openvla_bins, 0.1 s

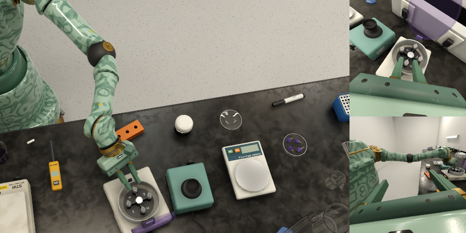R -667 -68 1339, 88 -33 34, 47 74 -49, 110. L -128 201 1440, 42 82 40, -75 56 -37, 24. Camera 1520, 10 -45 -89

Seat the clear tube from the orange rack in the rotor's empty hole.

128 128 128 128 128 128 255 123 116 120 128 127 128 149
